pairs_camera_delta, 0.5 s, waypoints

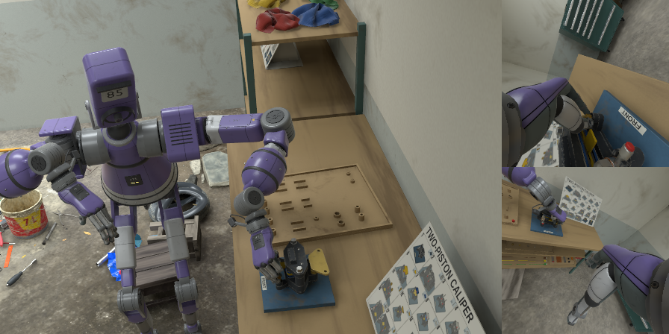R -399 160 1486, 8 83 55, 83 25 -50, 96, tips 15 -12 123, 21 106 124, 4 106 125, -13 107 122. L 73 302 1559, 55 75 36, 15 -52 84, 0, tips 16 -35 124, 17 -56 125, 7 -44 66, -10 -41 57. Base. Camera 2014, -7 -83 -55

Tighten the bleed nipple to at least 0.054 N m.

R: position x=+0 y=+0 z=+0 | L: position x=+1 y=+1 z=-1 rotation rx=-2.5 ry=-29.0 rz=-19.1 grip=+5 thumb thumb_x=+0 thumb_y=+4 thumb_z=+0 index index_x=-1 index_y=-4 index_z=+0 middle middle_x=+0 middle_y=+0 middle_z=+1 ring ring_x=+0 ring_y=+1 ring_z=+1 | base forward=+0 left=+0 turn_left=+0.0
